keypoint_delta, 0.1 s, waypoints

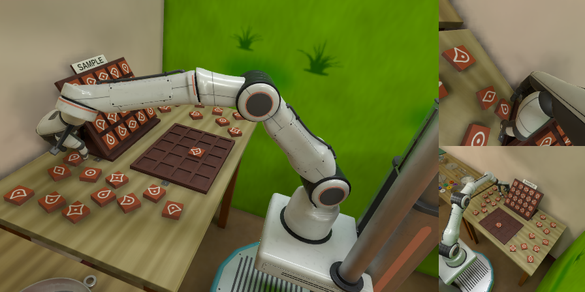R -389 554 718, 11 91 39, -95 -2 31, 36, tips 21 27 176, 21 106 178, 9 62 105, -14 58 93, -30 55 85. Base. Camera 602, 8 55 83, 99 -14 0

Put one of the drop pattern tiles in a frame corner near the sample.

R497505503494500501503500498t499501500i500500500m500500499r500500500l500500500 B500500500
